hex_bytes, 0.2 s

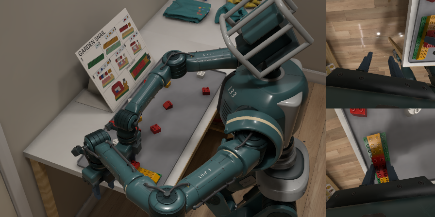R -126 1135 1019, 0 100 1, 42 -1 91, 30. L -189 1047 829, 0 100 -1, 66 1 75, 46. Base. Camera 1188, 0 65 76, 100 1 0

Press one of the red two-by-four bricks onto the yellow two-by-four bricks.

80C7FB82C800800800D4A800800800800800800957800800800
